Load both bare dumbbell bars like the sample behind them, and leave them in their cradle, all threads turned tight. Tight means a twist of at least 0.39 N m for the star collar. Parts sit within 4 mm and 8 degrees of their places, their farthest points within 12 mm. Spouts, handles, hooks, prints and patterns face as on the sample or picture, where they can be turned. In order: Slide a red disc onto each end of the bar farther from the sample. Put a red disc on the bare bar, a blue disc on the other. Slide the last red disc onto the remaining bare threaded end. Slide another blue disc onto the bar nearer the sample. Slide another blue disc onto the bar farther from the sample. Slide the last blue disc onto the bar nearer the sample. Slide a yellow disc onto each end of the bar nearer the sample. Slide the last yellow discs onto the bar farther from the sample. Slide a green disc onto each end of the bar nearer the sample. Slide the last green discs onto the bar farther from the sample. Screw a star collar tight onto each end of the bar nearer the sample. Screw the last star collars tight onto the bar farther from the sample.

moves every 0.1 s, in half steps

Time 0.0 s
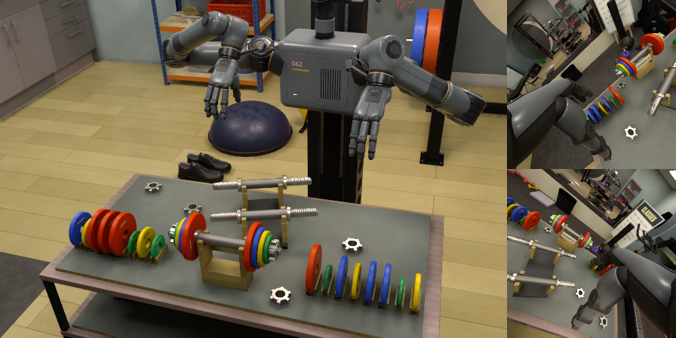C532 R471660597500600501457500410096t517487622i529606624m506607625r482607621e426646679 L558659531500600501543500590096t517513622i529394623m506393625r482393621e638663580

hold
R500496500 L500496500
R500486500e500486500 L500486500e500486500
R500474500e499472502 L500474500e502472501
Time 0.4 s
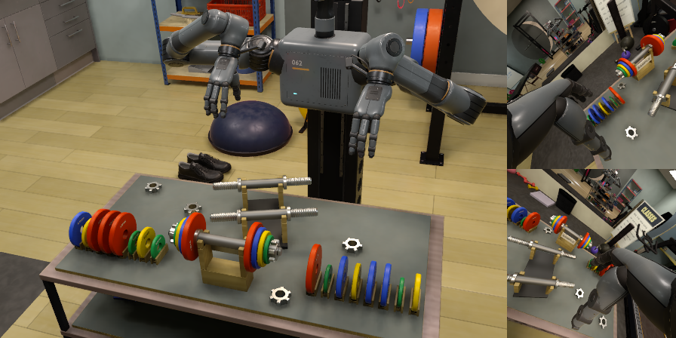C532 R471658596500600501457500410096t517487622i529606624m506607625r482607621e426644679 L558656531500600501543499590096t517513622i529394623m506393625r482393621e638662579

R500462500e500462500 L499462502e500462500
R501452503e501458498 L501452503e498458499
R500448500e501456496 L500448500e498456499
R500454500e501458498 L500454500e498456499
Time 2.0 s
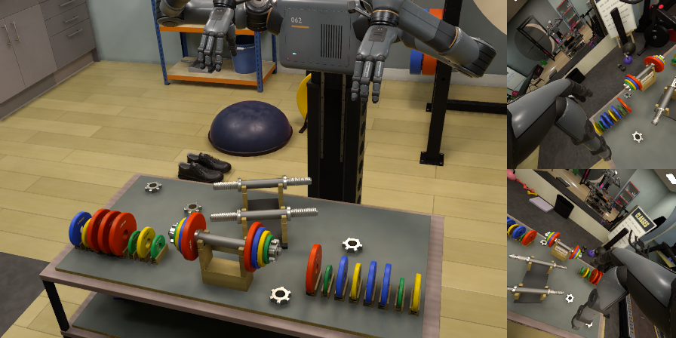C532 R471624597500600500457500410096t517487622i529606623m506607625r482607621e426610679 L558622531500600500543500590096t517513622i529394623m506393625r482393621e638627580

hold
hold
hold
R500498500
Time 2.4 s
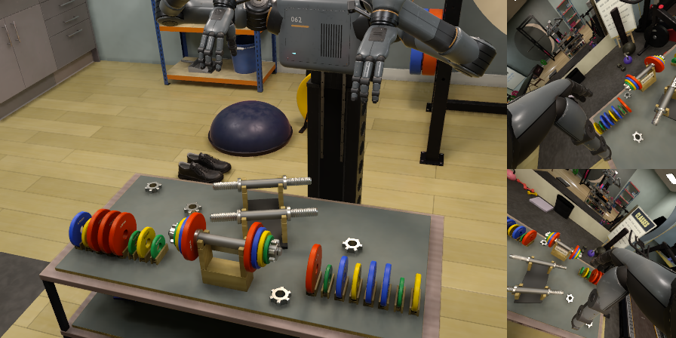C532 R471624596500600501457500410096t517487622i529606623m506607625r482607621e426609679 L558622531500600501543499590096t517513622i529394623m506393625r482393621e638626580

hold
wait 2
L500500500
hold
hold
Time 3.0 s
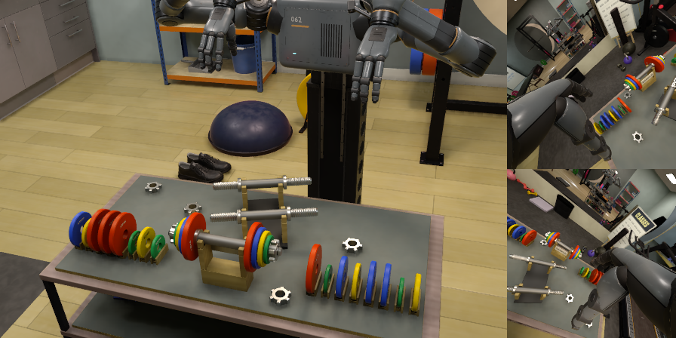C532 R471624597500600501457500410096t517487622i529606623m506607625r482607621e426609679 L558622531500600501543499590096t517513622i529394623m506393625r482393621e638626580

B495500500
B483500500
B468500500
B455500500
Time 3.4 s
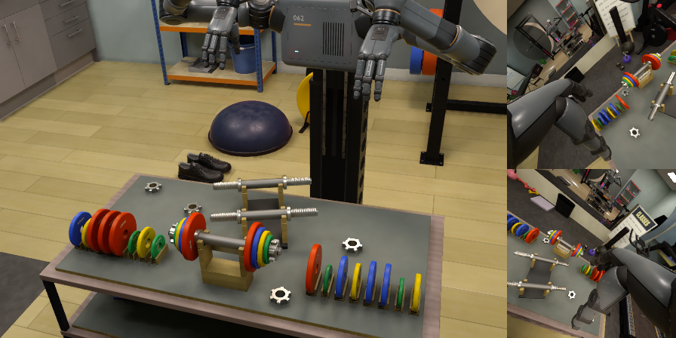C532 R475625603500600501457501410096t517487622i529606623m506607625r482607621e429609686 L561623538500600501543499590096t517513622i529394623m506393625r482393621e641626586

B448500500
B447500500
B453500500
B464500500
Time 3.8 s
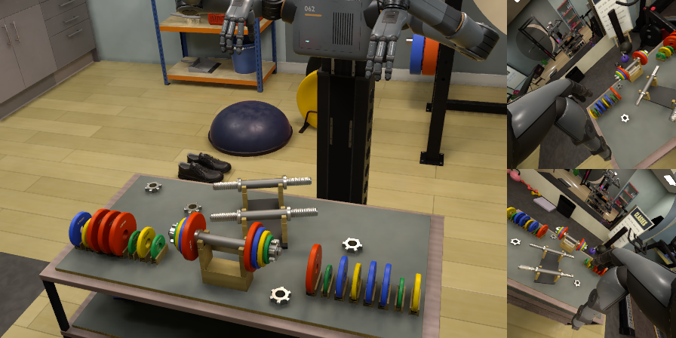C532 R485623626499600500457500410096t517487622i529606623m506607625r482607621e438609706 L572621561500600500543500590096t517513622i529394623m506393625r482393621e650626606

B479500500
B493500498
B501500492
B502500483
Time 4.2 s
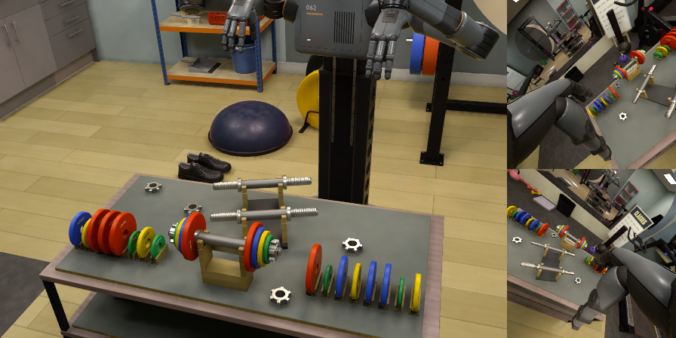C532 R485624629499600501455500410096t517487622i529606623m506607625r482607621e440609712 L571622562500600501544500590096t517513622i529394623m506393625r482393621e652626611

B500500472
L498496506 B499500462
R499496508 B500500454
R498498506 B500500447
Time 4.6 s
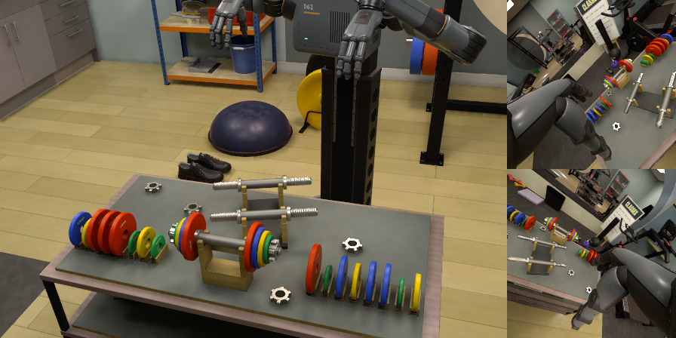C532 R475623641500600500445500416096t517487622i529606623m506607625r482607621e441609725 L553622564500600500555500584096t517513622i529394623m506393625r482393621e640626602

R496502499 L496502499 B500500441
B500500434
B500500429
R500498504 B500500425
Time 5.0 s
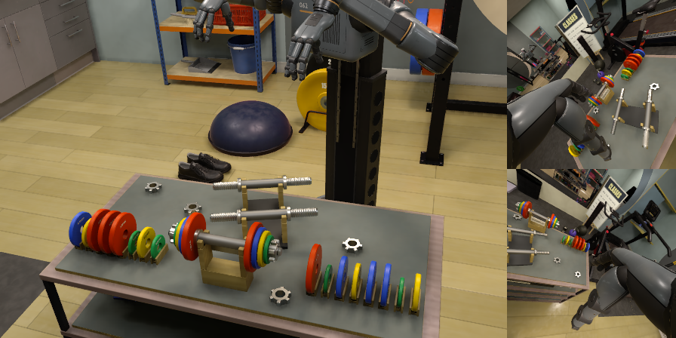C532 R462624661500600501429500429096t517487622i529606623m506607625r482607621e446609751 L522622570500600501571499571096t517513622i529394623m506393625r482393621e617626591

L499498504 B500500422
B500500419
R500500500 B500500418
B500500419
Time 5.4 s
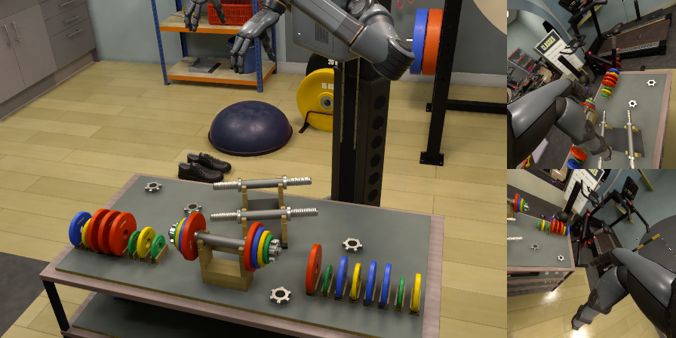C532 R453624689500600501414500449096t517487622i529606623m506607625r482607621e458609780 L488622587500600501586499552096t517513622i529394623m506393625r482393621e586626584

B500500421
B500500424
L502498501 B500500428
B500500433
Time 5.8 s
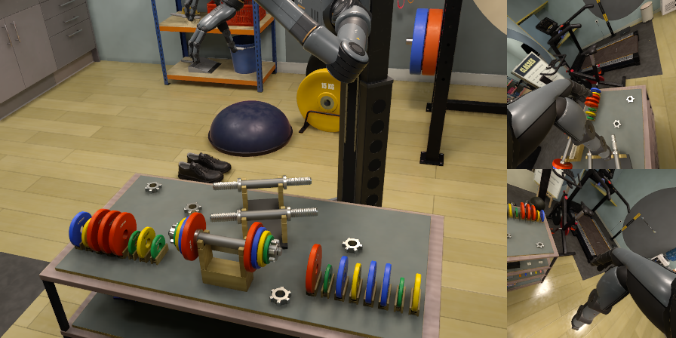C532 R450624717500600501405500469096t517487622i529606623m506607625r482607621e477609805 L462622609501600500595499531096t517513622i529394623m506393625r482393621e556626584

B500500439
B500500446
R501500498 L503500499 B500500454
B500500462
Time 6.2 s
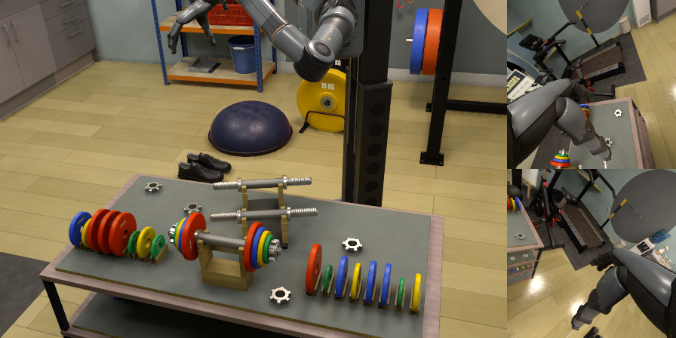C532 R452624736500600501401500485096t517487622i529606623m506607625r482607621e494609819 L447622628501600500599499515096t517513622i529394623m506393625r482393621e534626588

L501500496 B500500471
R501498496 L501500496 B500500480
B500500490
R500500496 L501500496 B501500499
